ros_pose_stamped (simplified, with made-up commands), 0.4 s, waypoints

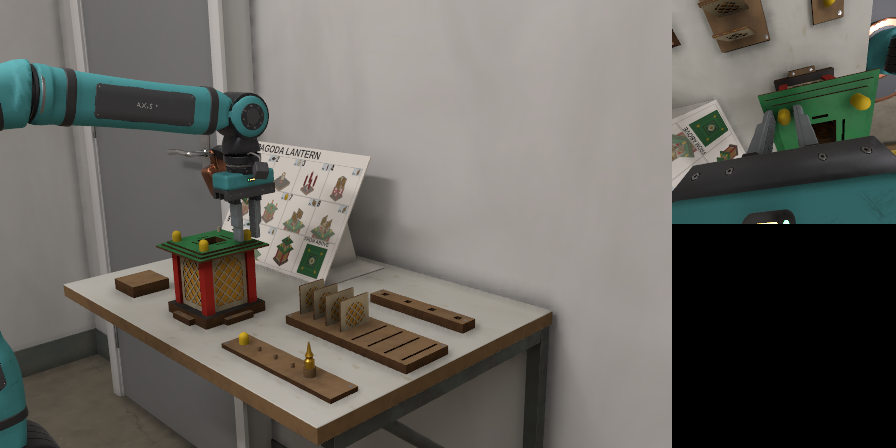R 513 74 158, 0 0 -100, -97 -22 0, 27. Camera 22 -1142 502, 48 84 -25, 87 -50 -2
pose: {position: {x: 0.5126, y: 0.0737, z: 0.1583}, orientation: {x: 0.782, y: -0.623, z: 0.001, w: 0.001}}
gripper: {position: 0.0269}

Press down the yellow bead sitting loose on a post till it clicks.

pose: {position: {x: 0.5124, y: 0.0743, z: 0.1818}, orientation: {x: 0.783, y: -0.623, z: 0.002, w: 0.000}}
